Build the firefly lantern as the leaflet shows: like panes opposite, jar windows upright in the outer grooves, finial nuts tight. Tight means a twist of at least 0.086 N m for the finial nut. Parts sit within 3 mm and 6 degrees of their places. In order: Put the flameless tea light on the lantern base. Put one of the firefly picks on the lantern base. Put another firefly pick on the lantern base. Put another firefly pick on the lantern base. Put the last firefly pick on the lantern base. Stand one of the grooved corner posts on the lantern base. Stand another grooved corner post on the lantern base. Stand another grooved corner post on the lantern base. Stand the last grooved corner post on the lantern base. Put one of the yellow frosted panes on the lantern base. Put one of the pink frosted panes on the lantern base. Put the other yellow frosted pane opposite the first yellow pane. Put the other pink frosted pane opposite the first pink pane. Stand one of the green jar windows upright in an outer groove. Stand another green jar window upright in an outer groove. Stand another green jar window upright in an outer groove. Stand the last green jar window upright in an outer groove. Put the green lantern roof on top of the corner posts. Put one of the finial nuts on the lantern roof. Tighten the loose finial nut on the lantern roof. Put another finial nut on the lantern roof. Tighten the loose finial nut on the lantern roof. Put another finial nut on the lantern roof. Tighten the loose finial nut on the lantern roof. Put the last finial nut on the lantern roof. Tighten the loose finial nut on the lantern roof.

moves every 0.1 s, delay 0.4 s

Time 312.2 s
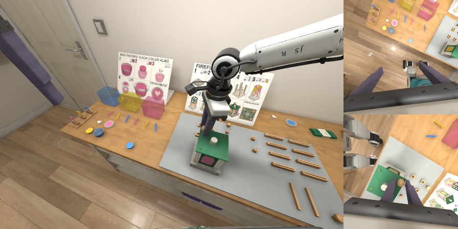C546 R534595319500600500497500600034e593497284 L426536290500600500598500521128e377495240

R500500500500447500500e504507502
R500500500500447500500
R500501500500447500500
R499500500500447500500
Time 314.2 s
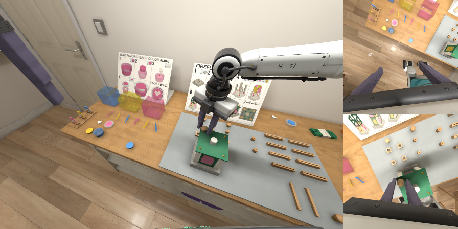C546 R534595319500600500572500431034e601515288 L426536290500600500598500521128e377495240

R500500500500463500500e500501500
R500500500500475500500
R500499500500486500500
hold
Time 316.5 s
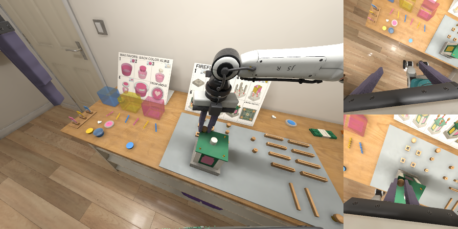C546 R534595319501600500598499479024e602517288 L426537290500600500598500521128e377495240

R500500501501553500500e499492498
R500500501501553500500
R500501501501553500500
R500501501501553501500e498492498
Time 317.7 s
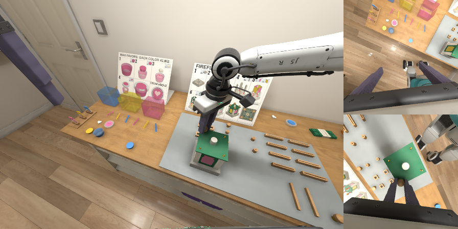C546 R534595319500600500411500455024e599509286 L426536290500600500598500521128e377495240

R500501500500553500500e494488497
R500501500500553500500
R500501500500551500500
R500501500500546500500
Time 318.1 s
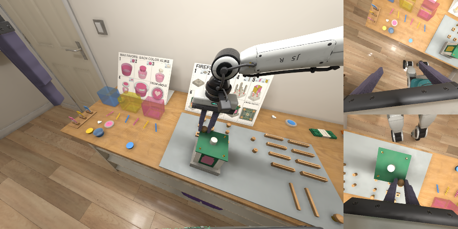C546 R534595319500600500407500536024e598504286 L426537290500600500598500521128e377495240

R500501500500537500500
R500501500500525500500
R500501500500514499500
hold
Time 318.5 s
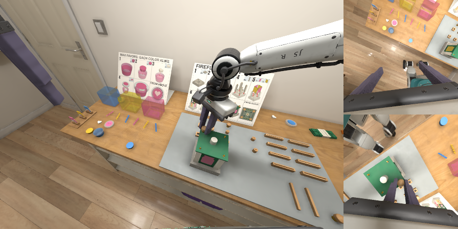C546 R534595319500600500461500592024e595500285 L426536290500600500598500521128e377495240

R501501500500501500500
hold
hold
R500501500500499500510
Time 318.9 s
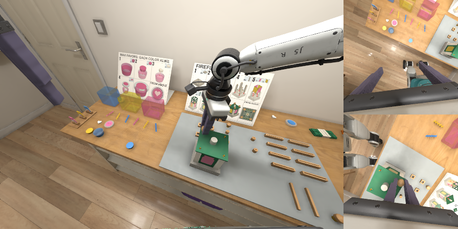C546 R534595319500600500502500600024e593497284 L426536290500600500598500521128e377495240

R500501500500499500509
hold
hold
hold
hold
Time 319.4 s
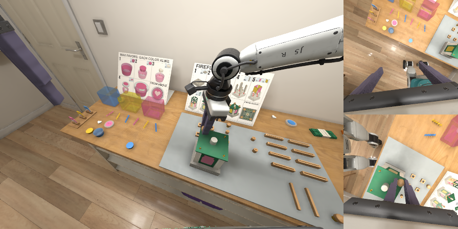C546 R534595319500600500503500600024e594497284 L426536290500600500598500521128e377495240

R500499500500493500500
R500499500500480500500
R500500501500466500500
R500500501500455500500e504507502
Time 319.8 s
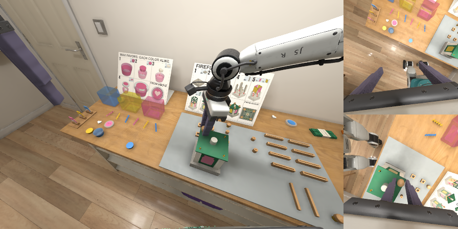C546 R534595319500600500503500600033e594497284 L426536290500600500598500521128e377495240

R500500500500449500500
R500500500500447500500
R500501500500446500500
R499500501500447500500
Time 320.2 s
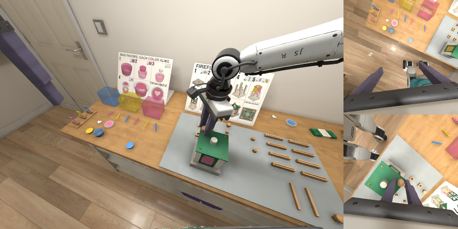C546 R534595319500600500473500596033e595500284 L426536290500600500598500521128e377495240

R500500500500447500500e503507502
R500500500500447500500
R500500500500447500500
R500501500500446500500
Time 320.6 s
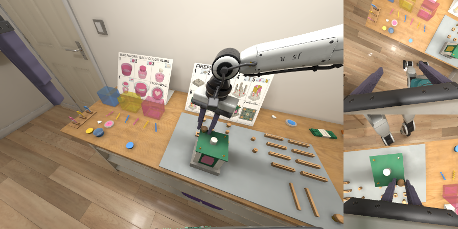C546 R534595319500600500412500547033e597504286 L426536290500600500598500521128e377495240

R500500500500446500500e502506501
R499500499500447500500
R499500499500447500500
R500500500500447500500
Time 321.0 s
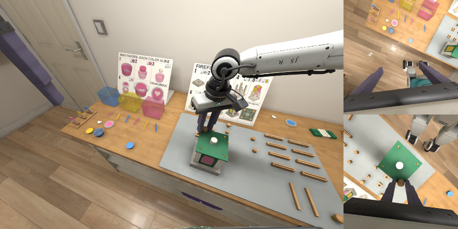C546 R534595319500600500405500468033e599508287 L426537290500600500598500521128e377495240

R501500500500447500500e501505501
R500500500499447500500
R500500500499447500500
R500500500500446500500
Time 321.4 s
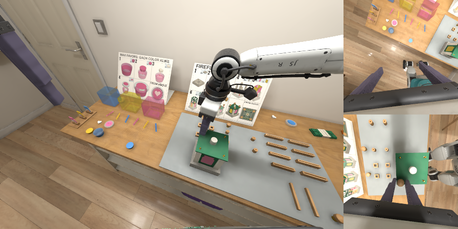C546 R534595319500600500459501409033e600511287 L426536290500600500598500521128e377495240

R500500500500446500500e502504500
R500500499500447500500
R500500500500447500500
R500500500500447499500e501504501
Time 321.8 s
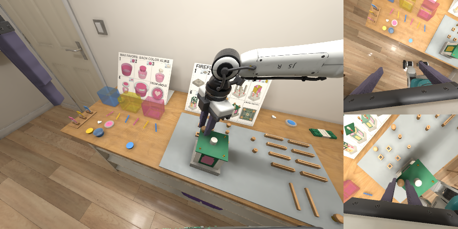C546 R534595319500600500539500408033e601514288 L426537290500600500598500521128e377495240

R501501500500449499500
R500500500500453500500
R500500500500463500500
R500500500500475500500
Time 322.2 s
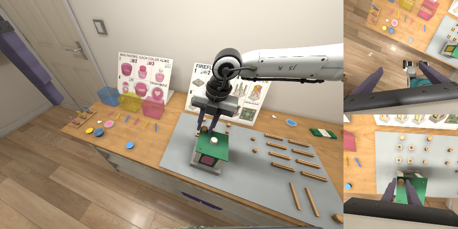C546 R534595319500600500594500467033e602517288 L426536290500600500598500521128e377495240

R500500500500486500500e499498500
hold
R500500500500499500500
hold
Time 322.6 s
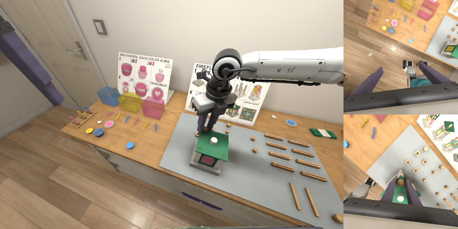C546 R534595319500600500594500535033e602519288 L426537290500600500598500521128e377495240

R500500500
R500500500500500500483
hold
hold
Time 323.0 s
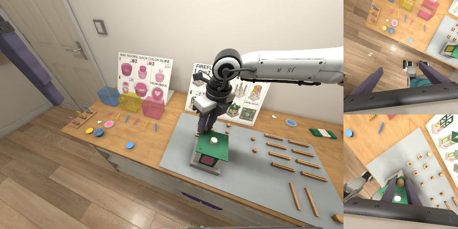C546 R534595319500600500589500547033e602519288 L426537290500600500598500521128e377495240

hold
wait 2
R500500500500508500500
R500500500500520500490
R500500500500533500500
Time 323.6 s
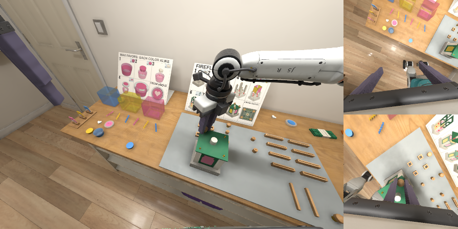C546 R534595319500600500588500547024e602519288 L426537290500600500598500521128e377495240

R500500500500545500500
R500500500500552500500e498493499
R499500500500553500500
R499500500500553500500
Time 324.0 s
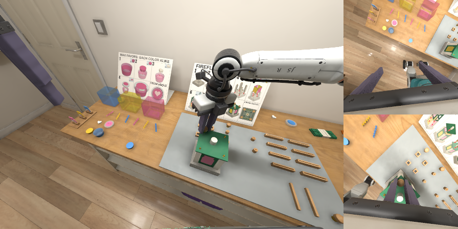C546 R534595319500600500596500527024e602519288 L426537290500600500598500521128e377495240

R500500500500553500500e499494499
R500500500501553501500
R500500501501553500500
R500500501500553500500e498493499
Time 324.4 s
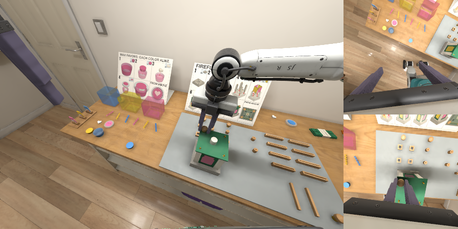C546 R534595319501600500587499451024e601516288 L426536290500600500598500521128e377495240

R500500501500554500500
R500500501501554500500
R500500500501553500500e498492498
R500500500501553500500
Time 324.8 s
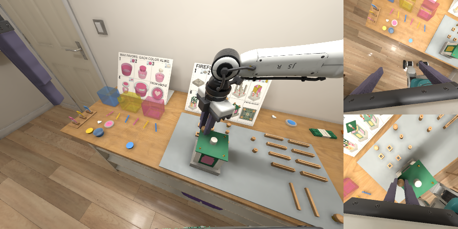C546 R534595319500600500524500403024e601514288 L426536290500600500598500521128e377495240

R500500501501553500500
R501500501501553500500
R501500501500553500500e496490498
R501500500500553499500
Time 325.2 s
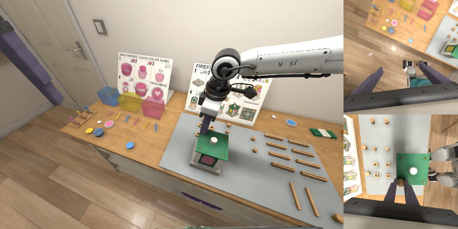C546 R534595319500600500445500417024e600511287 L426536290500600500598500521128e377495240

R500500500500553499500
R501500500500553499500
R501500500500554499500e494489498
R501500500500554499500
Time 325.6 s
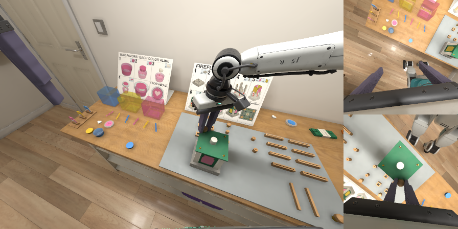C546 R534595319499600500401499484024e599508286 L426536290500600500598500521128e377495240

R500500500500553499500
R500500499500550500500
R500500499500546500500
R500500500500538500500e493490498
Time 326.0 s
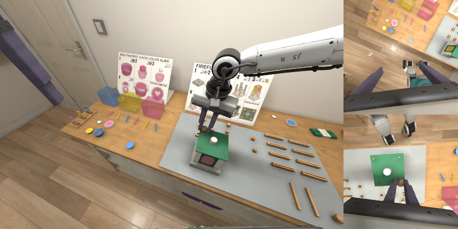C546 R534595319500600500421500561024e597504285 L426536290500600500598500521128e377495240

R500500500500526500500
R500500500500515500500
hold
R500500500500502500500
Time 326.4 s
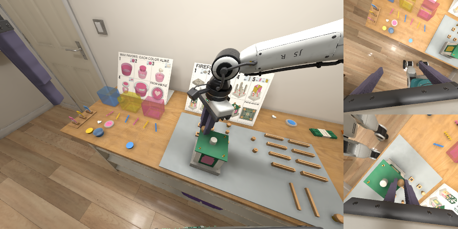C546 R534595319500600500482500598024e595500285 L426536290500600500598500521128e377495240

hold
hold
R500500500500501500518
hold
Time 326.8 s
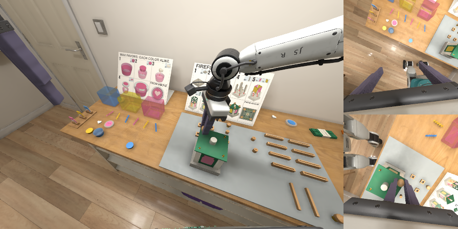C546 R534595319500600500501500600024e594498284 L426536290500600500598500521128e377495240

hold
hold
hold
hold
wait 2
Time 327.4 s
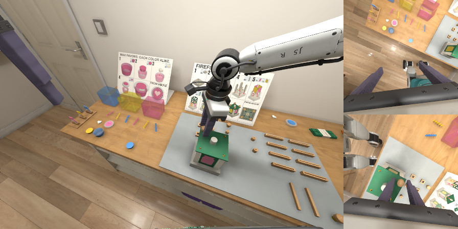C546 R534595319500600500501500600042e593498284 L426536290500600500598500521128e377495240

R500485500
R502472503500498500500
R507478520500487500500
R513493539500475500500
R515509545499465500500
R514519543500458500500
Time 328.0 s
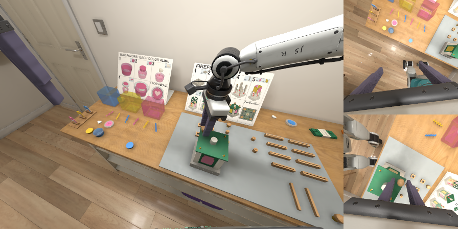C546 R534593319500600500502500600042e594497283 L426536290500600500598500521128e377495240

R513523541501455500500
R513525541501455500500
R514532541501458500500
R513538541501462500500
